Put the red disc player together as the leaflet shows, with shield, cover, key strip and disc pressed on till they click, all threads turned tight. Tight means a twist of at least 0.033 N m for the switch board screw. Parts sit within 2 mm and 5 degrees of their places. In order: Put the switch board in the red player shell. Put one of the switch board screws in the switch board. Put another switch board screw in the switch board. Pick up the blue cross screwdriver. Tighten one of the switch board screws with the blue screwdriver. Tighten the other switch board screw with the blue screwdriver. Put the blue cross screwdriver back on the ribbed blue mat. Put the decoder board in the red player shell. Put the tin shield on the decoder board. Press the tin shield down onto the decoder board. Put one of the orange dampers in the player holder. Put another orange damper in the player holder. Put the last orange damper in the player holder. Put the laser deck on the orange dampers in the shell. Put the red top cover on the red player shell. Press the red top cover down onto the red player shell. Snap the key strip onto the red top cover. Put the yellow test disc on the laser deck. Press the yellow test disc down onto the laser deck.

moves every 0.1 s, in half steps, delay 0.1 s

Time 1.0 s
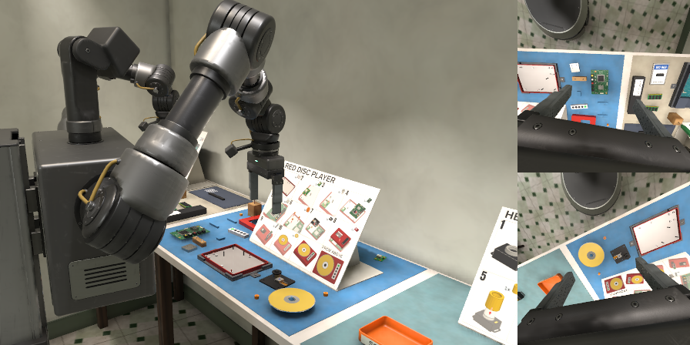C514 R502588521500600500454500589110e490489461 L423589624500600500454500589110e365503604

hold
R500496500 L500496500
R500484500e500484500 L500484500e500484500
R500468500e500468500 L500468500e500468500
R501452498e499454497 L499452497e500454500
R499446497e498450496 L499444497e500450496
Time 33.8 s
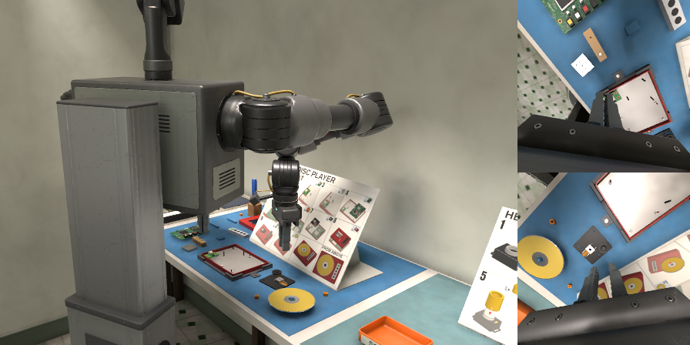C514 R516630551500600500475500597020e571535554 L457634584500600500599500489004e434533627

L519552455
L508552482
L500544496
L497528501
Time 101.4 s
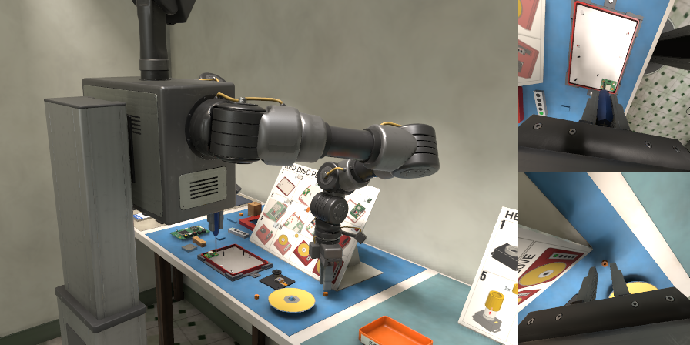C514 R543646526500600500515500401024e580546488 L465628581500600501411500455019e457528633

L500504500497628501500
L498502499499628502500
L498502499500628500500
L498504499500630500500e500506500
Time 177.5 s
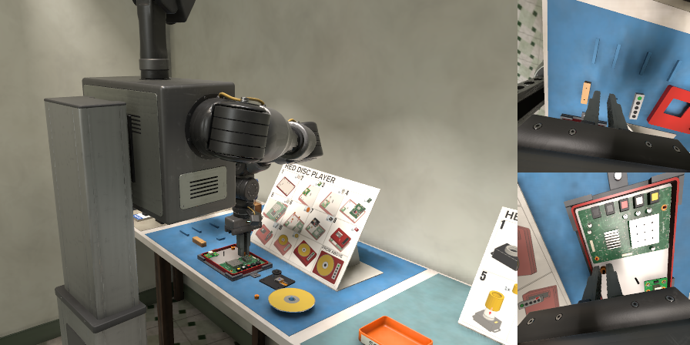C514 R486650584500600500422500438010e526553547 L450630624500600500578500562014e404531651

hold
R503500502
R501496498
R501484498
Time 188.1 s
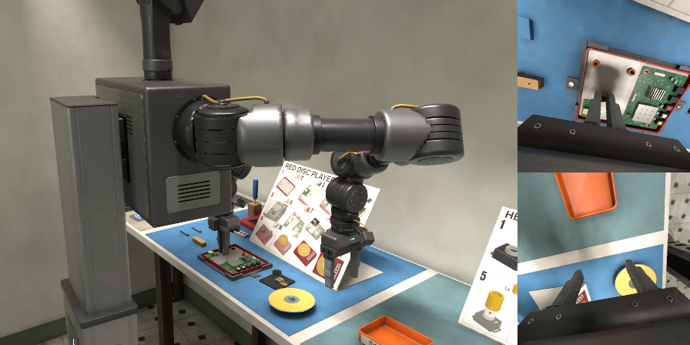C514 R549630502500600500422500438076e578532457 L471648581500600500562500422011e467551636

L499512502
L499508502
L500500500
hold
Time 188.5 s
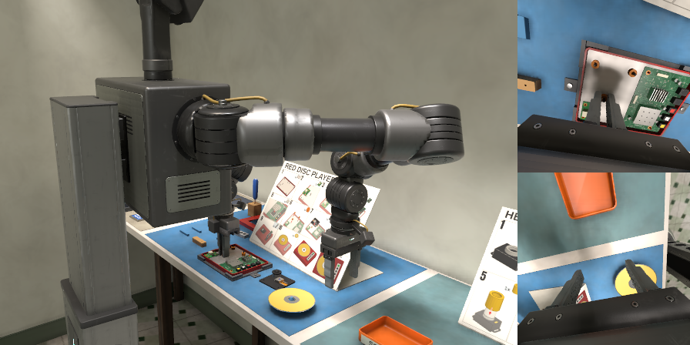C514 R549630502500600500422500438076e578532457 L471650581500600500562500422011e467552636

hold
hold
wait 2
L500500500500500500510
L500500500500500500504
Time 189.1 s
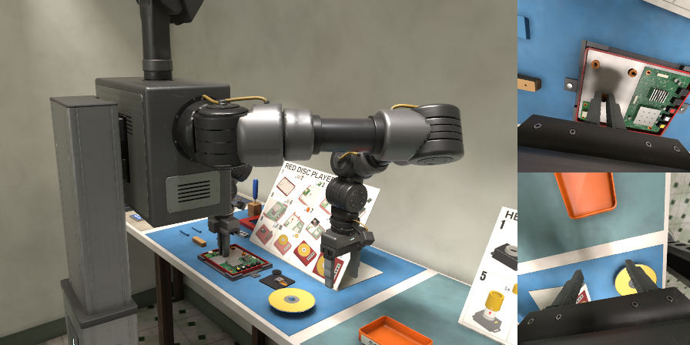C514 R549630502500600500422500438076e578532457 L471650581500600500562500422011e467552636

L500496500
L500478500
L501456498501502498500
L514436487500514500500
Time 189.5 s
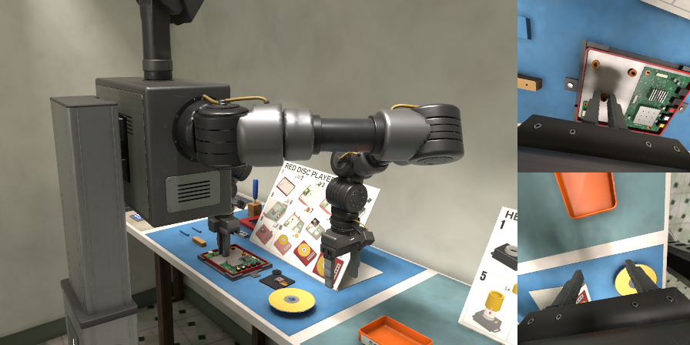C514 R549630502500600500422500438076e578532457 L471649582500600500562500422015e467551636

L530428471500530500517
L554438450500552500500
L572458435502572501500
L585474424502584501500e583470416
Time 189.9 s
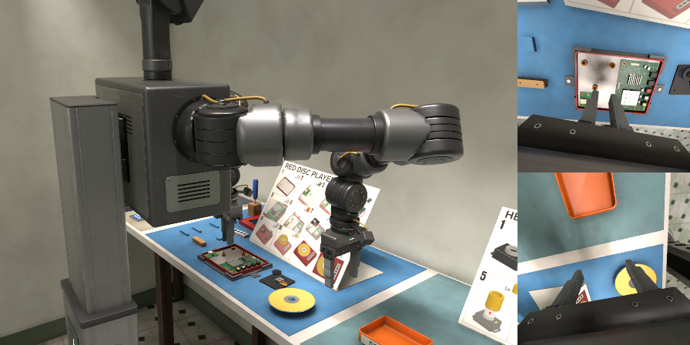C514 R549630503500600500422500438076e578532457 L476636577501600500546499411027e475540632

L589482422500586500500e573476417
L586490423500586500500e563486419
L586498423500586500500e557492417
L587506421500586500500e552496417
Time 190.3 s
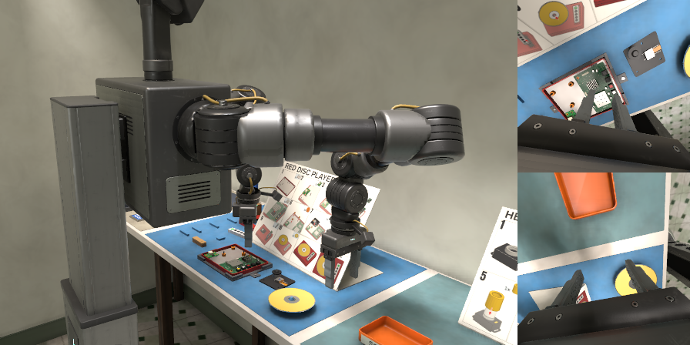C514 R549630502500600500422500438076e578532457 L495632560500600500483500401032e493535611

Re501502498 L583516423498584499500e546502416
L573526434498574499500
L559534449498560499500
L533542471500536500500
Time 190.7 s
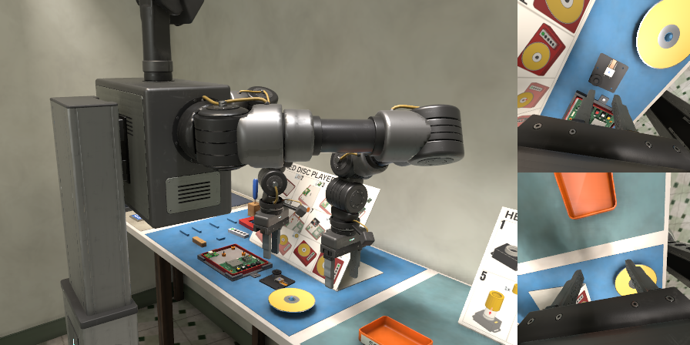C514 R549630502500600500422500438076e578532457 L510636545500600500435500424032e500537596

L513542489
L500528500
hold
L499502502
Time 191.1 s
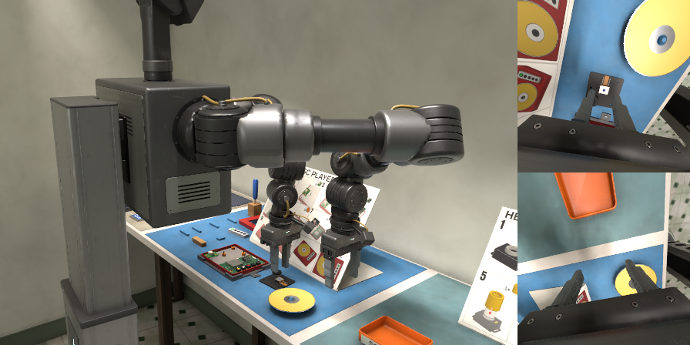C514 R549630502500600500422500438076e578532457 L513642543499600500427500431032e501541593

hold
hold
L500516500
L498530499
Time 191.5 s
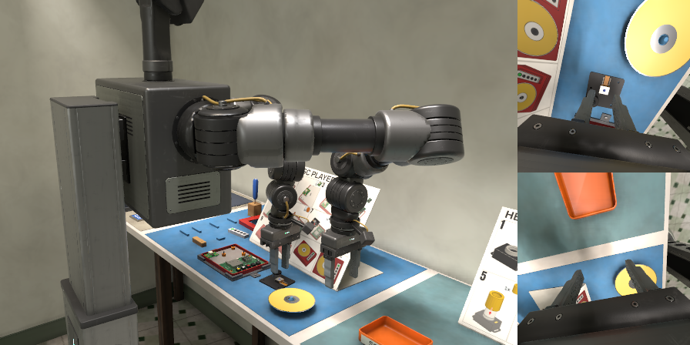C514 R549630502500600500422500438076e578532457 L513643543500600500428500431032e501542593

L498538499
L498536499
L498528499
L498516499
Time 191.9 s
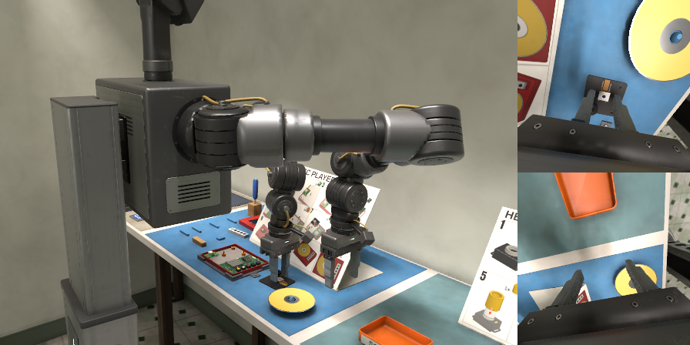C514 R549630502500600500422500438076e578532457 L513650542500600500428500431032e500548592

L500506500
L500502500
hold
L500500500500500500468
hold
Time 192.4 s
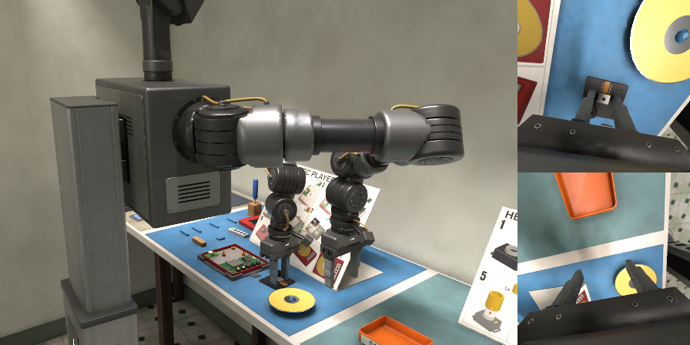C514 R549630502500600500422500438076e578532457 L513651542500600500428500431032e500548592

hold
hold
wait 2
R480500498502500501500 L499478502
R457502494 L496458502500498500500
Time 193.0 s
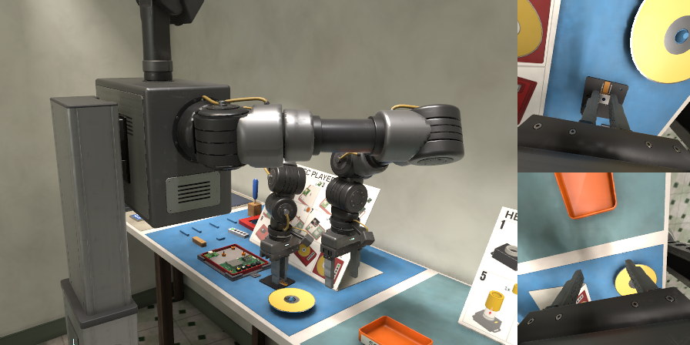C514 R549630502500600500422500438076e578533457 L513651542500600500428500431019e500548592

R428508489502500504500 L491444511500482500500
R414518485504500505500 L482444520500460500500
R420532486504500505500 L472456532500436500500
R439546490505500503500 L465470540500420500500
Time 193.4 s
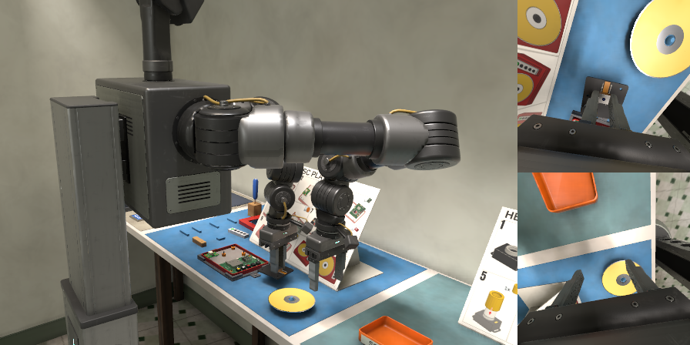C514 R535632500498600503422500438076e577539463 L511641545500600500441500419019e499541598

R466550494 L461480544500410500500e475494551
R485544498 L460482546500408500500
R497526501 L461480544500408500500
L461482544500408500500
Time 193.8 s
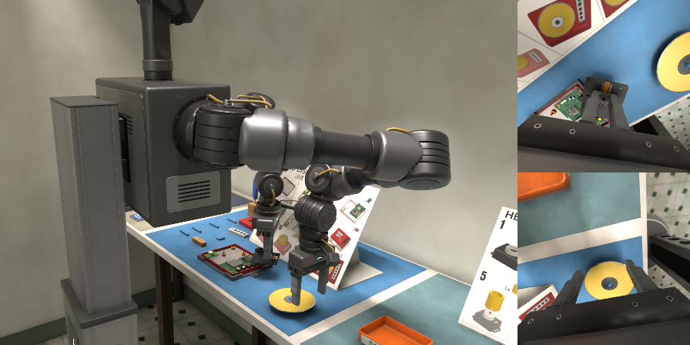C514 R529641499497600504422500438076e576548464 L503636554501600500497500400019e494540609

R500500500 L460484546500408500500e475476539
L460488546500410500500e476468537
L460490546499410502500e471476543
L461492544499410502500
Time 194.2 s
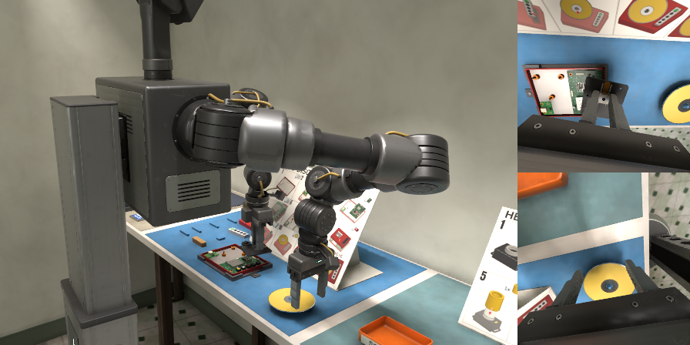C514 R529642499497600504422500438076e576548463 L496633563501600500555500417019e488536618

L461494544499408502500
L461496544500408500500
L461500544502408501500
L461502544502410501500e460502542
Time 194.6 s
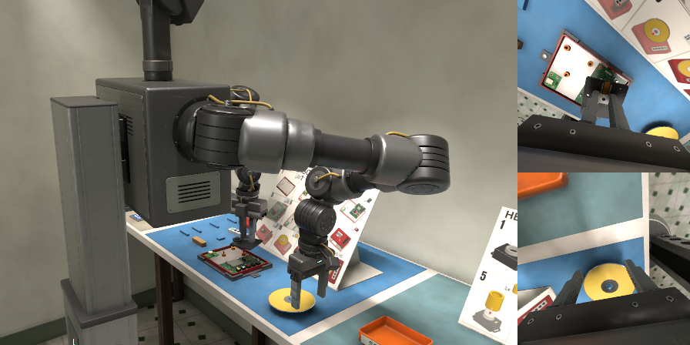C514 R529642499497600504422500438076e576548463 L488632572501600500594499465019e480537627

L462504545500408500500e455498541
L460504546500408500500
L461506544500410500500
L464510539499416502500
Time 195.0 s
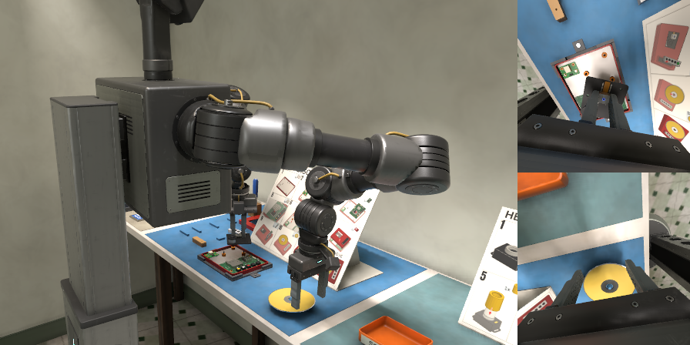C514 R529642499497600504422500438076e576548463 L481633581500600500597500526019e471537635

L472526532499434502500
L481540521500458500500
L490548510500480500500e476550509
L497544505
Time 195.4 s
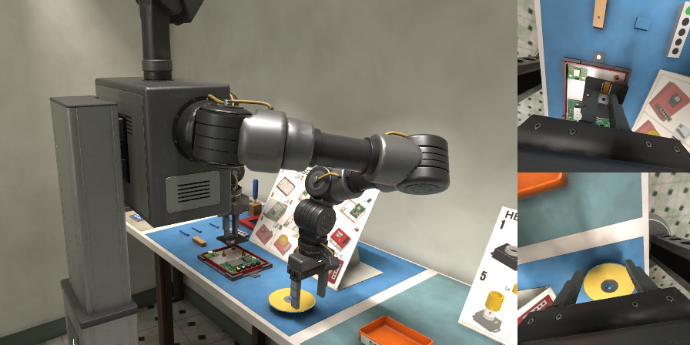C514 R529642499497600504422500438076e576548463 L476639586500600500579500561019e464544640

L499528502
hold
hold
hold
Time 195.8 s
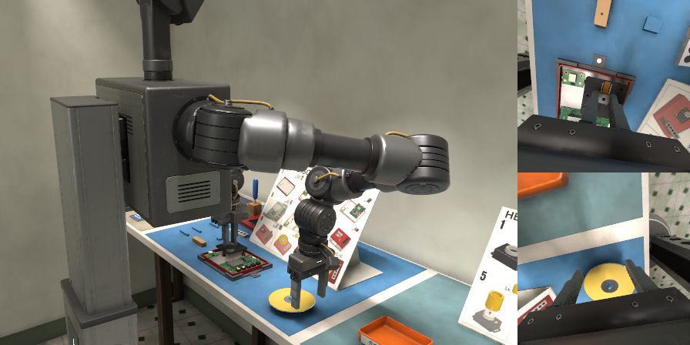C514 R529642499497600504422500438076e576548463 L475644587500600500578500562019e463547640

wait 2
L503502499
hold
L501506498
L501508498
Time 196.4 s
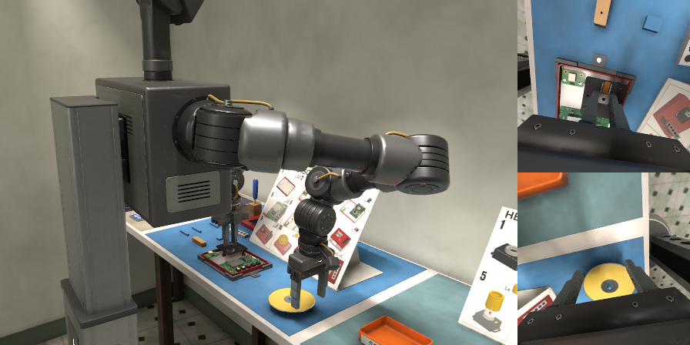C514 R529642499497600504422500438076e576548463 L476644587500600500578500562019e463548640

L500510500
L500510500
L498510499
L498510499
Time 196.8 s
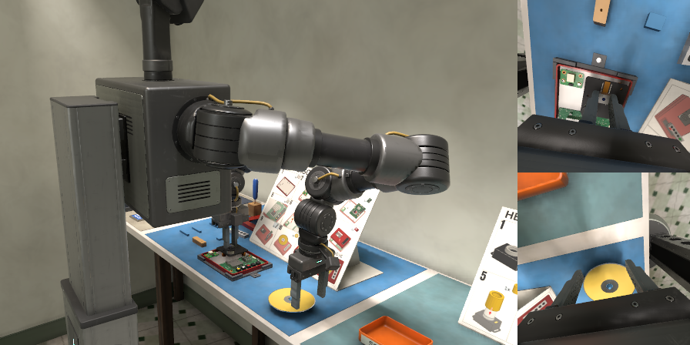C514 R529642499497600504422500438076e576548463 L476646587500600500578501562019e463550640

L500508500
L500508500
L500500500
hold
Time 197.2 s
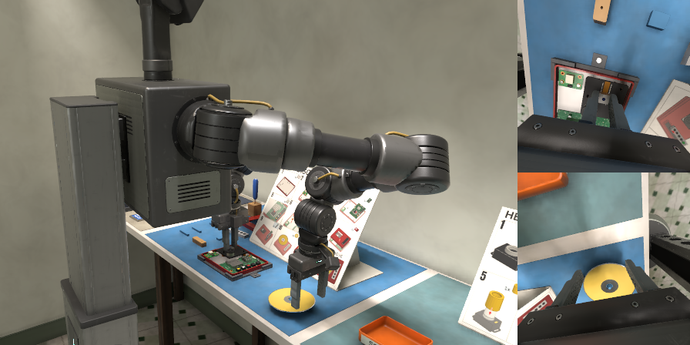C514 R529641499497600504422500438076e576548463 L476647586500600500578500562019e462550640

hold
hold
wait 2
L500500500500500500510
L500500500500500500507
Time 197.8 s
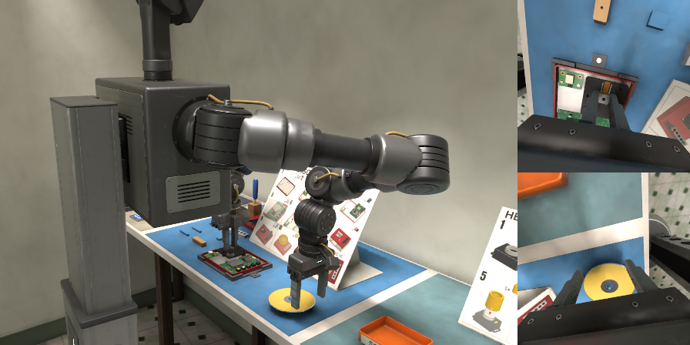C514 R529642499497600504422500438076e576548463 L476647587500600500578500562019e463550640

hold
hold
L500498500
L500482500
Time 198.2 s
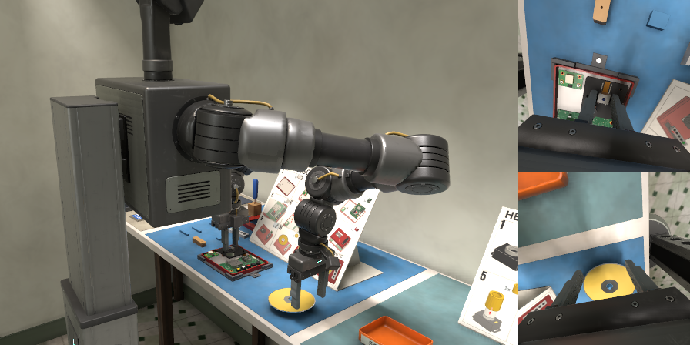C514 R529642499497600504422500438076e576548463 L476647587500600500578500562026e463550640

L499460502
L500438516502506501500
L499428534502516501540
L497438565503530502540
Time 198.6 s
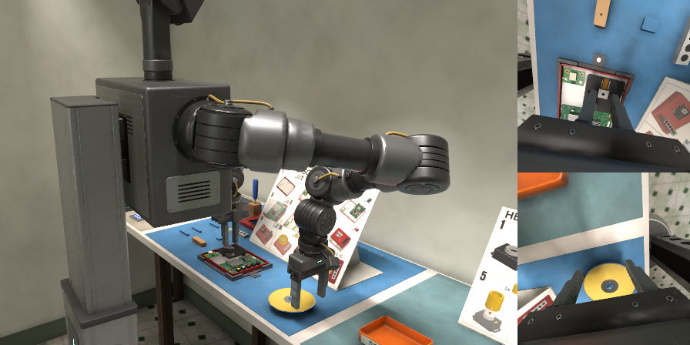C514 R529642499497600504422500438076e576548463 L476639588500600500580500560026e462541642

L495456592504542500540
L494472610506548501540
L495476613506550501540e412460537
L501476611505552503540
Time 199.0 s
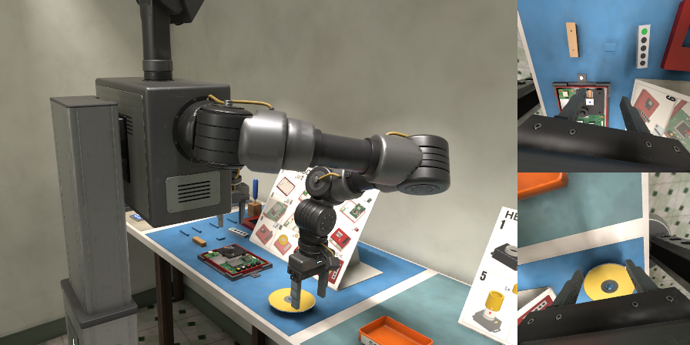C514 R529642499497600504422500438076e576548463 L475630606500600503593499536076e445533650

L506478610506554501527
L516482608506556501500
L528488608508558502500
L544496604507558500500
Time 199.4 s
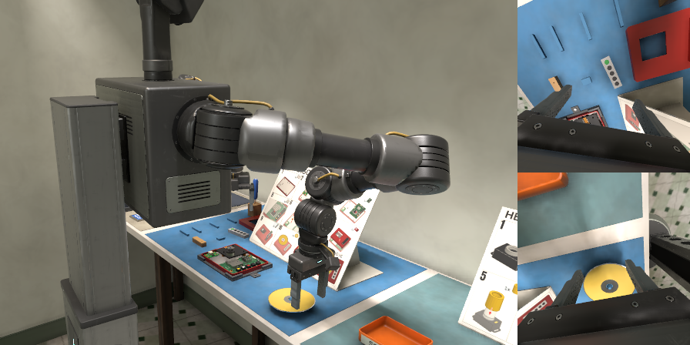C514 R529642499497600504422500438076e576548463 L478626628501600507600499500110e433528654

L557502597507560500500e505492499
L572508588506558497500e525496493
L582512577506556497500
L589518570507554495500
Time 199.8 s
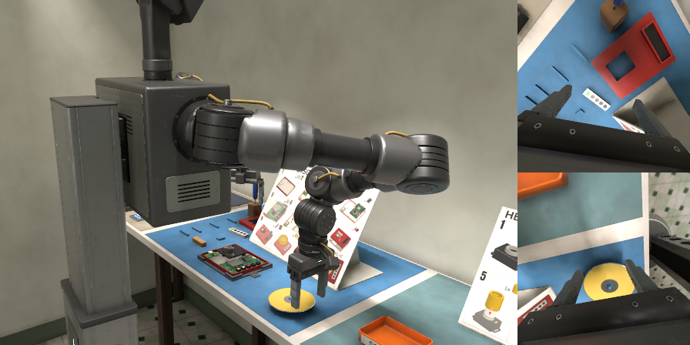C514 R529642499497600504422500438076e576548464 L490627646505599510592500461110e437528653

L594518566506554494500
L595522559505552496500
L594524557506550497500
L583532548506544497500e575522470
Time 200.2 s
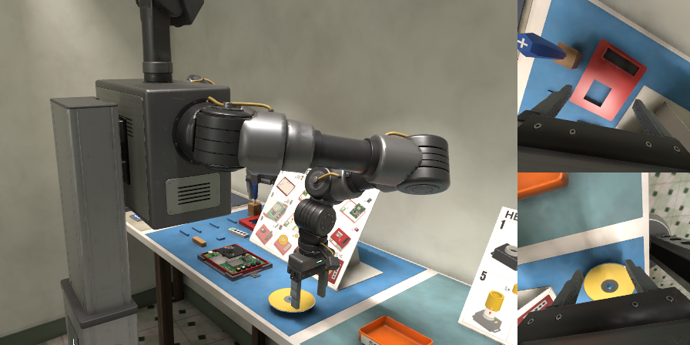C514 R529641500497600504422500438076e576548464 L508631659511599510573499431110e449531649

L568540539505536496500
L541546521502522497500
L517546507
L503530499
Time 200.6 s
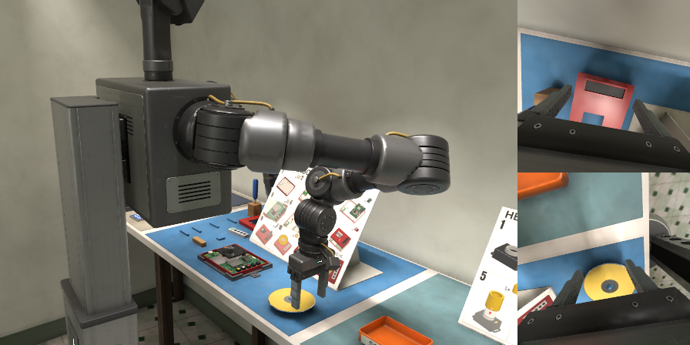C514 R529642499497600504422500438076e576548464 L519638666514599509557500418110e459537644

hold
hold
L499502497
hold
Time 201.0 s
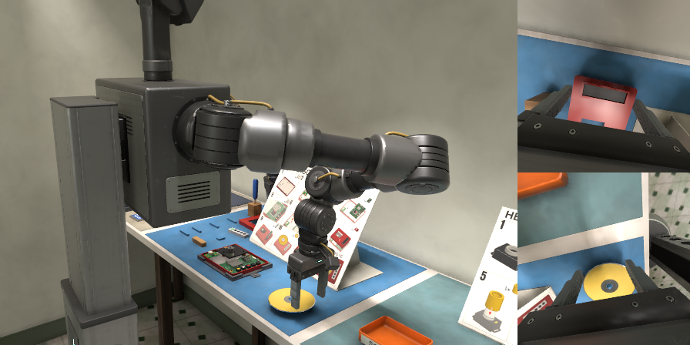C514 R529642499497600504422500438076e576548464 L519641665515598509557500418110e459539644

L501506498
L502514497502502501500
L503522495
L502526497
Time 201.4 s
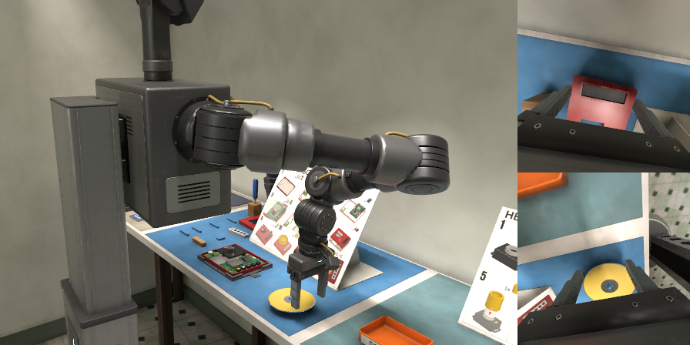C514 R529642499497600504422500438076e576548463 L519643665514598510556500417110e460540643

L501522498
L500516500
L500510500
L500504500
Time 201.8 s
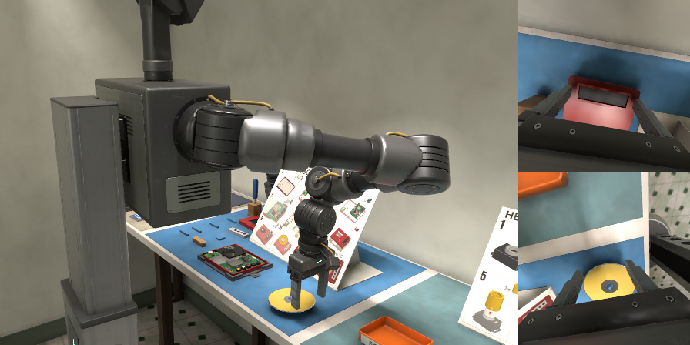C514 R529642499497600504422500438076e576548463 L520647665514598510556500417110e461543642

hold
L500500500500500500460
L500500500500500500460
L500500500500500500460
hold
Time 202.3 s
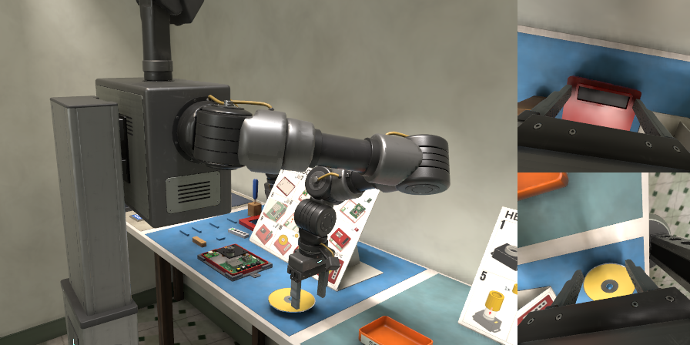C514 R529642499497600504422500438076e576548464 L520647665514598510556500417102e461543642

L500498500500500500460
L500498500500500500490
L500498500500500500490
L500500500500500500490
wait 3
L498498499
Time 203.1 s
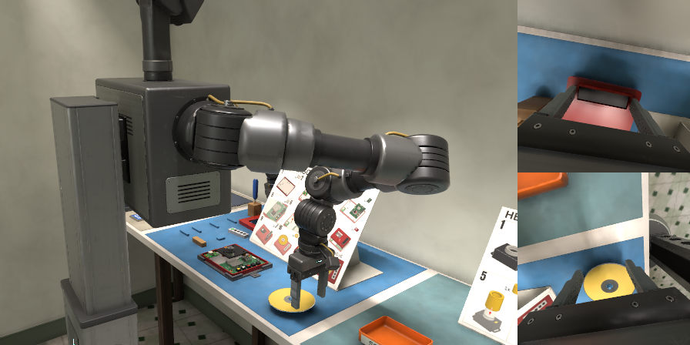C514 R529642499497600504422500438076e576548464 L520647665514598510556500417095e461543642

hold
hold
hold
L500478500
L497456498
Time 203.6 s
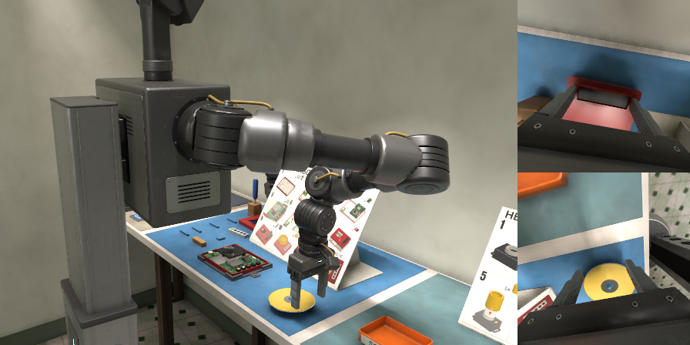C514 R529642499497600504422500438076e576548464 L519647665514598510556500417095e461543642

L477438487500510500500
L450436471500520500500
L425444459498530499500e405450545
L411454451497536501500e396468540
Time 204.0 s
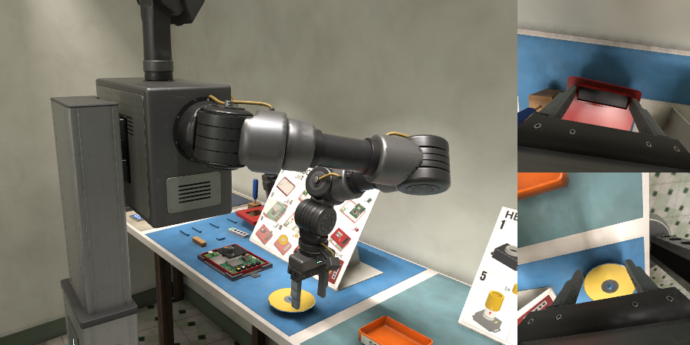C514 R529642499497600504422500438076e576548463 L514636661516598510549501413095e449532649

L403464444499540502500e392474535
L407468437499540502500e396486528
L415470428497542501500
L422476418499542502500
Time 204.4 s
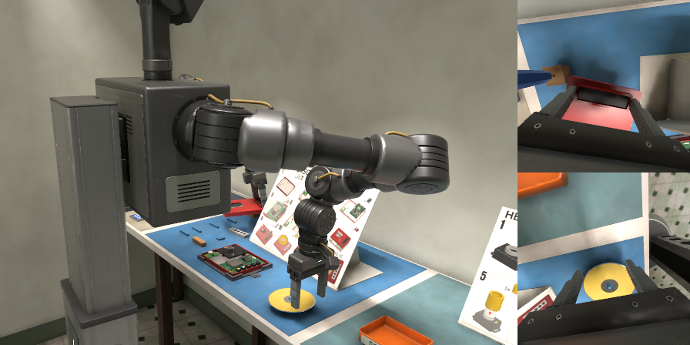C514 R529641500497600504422500438076e576547463 L496628651517598505525501403095e429528655

L435482405499542502500
L447488396499542502500
L463492391499538502500
L474498386499536502500
